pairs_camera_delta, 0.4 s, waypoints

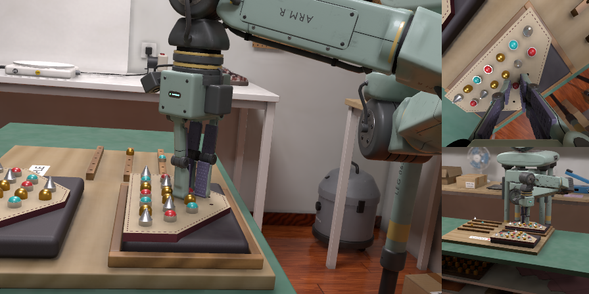R -43 49 647, -9 97 21, 55 -13 82, 18. Camera 258, 9 -97 -21

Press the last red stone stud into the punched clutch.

position x=+1 y=-9 z=-1 grip=+1
